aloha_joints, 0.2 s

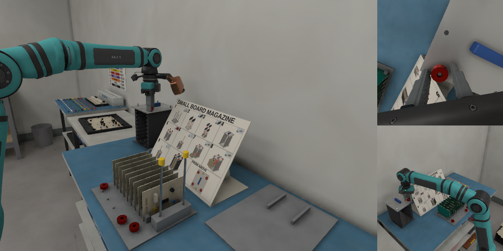R joints -5 9 82 0 90 63, 745 55 216, 0 0 -100, 85 53 0, 34. Base. Camera 120 -718 463, 72 61 -32, 66 -75 4
[-0.081, 0.152, 1.424, -0.001, 1.563, 1.098, 0.31, 0.000, 0.000, 0.000]

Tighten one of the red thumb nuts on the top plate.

[-0.082, 0.150, 1.425, -0.001, 1.565, 0.487, 0.31, 0.000, 0.000, 0.000]
